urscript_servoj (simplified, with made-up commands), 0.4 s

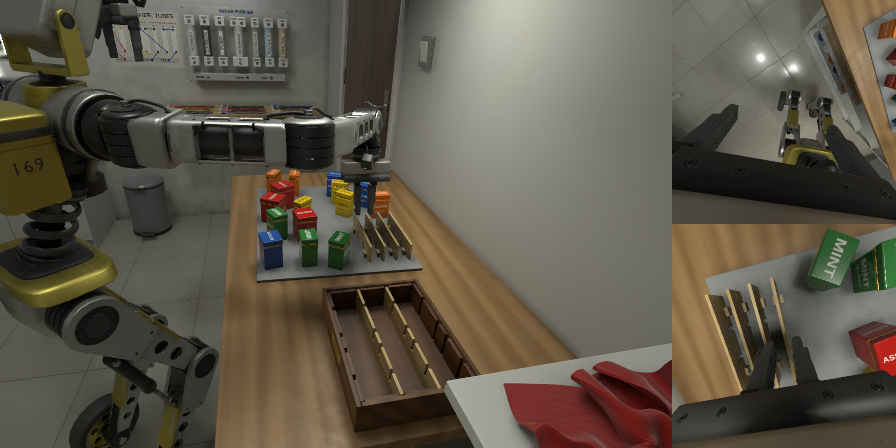R joints 94 66 -99 79 -92 94 150, 449 -462 107, -13 -12 -99, -69 72 0, 21. L joints -9 139 42 101 144 -100 39, 325 240 411, 0 0 -100, 0 -100 0, 110. Torso joints 373. Base. Camera -294 -850 507, 75 47 -47, 55 -83 4
right: servoj([1.6438, 1.1445, -1.7232, 1.3845, -1.6112, 1.6421, 2.6133])
right: rq_move(206)
left: servoj([-0.1508, 2.4228, 0.7330, 1.7679, 2.5055, -1.7432, 0.6850])
left: rq_move(0)
set_torso([0.373])
set_base([0.000, 0.000, 0.0000])

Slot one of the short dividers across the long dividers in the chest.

right: servoj([1.5602, 1.1289, -1.7381, 1.3670, -1.6252, 1.5468, 2.6212])
right: rq_move(205)
set_base([0.000, 0.000, 0.0003])
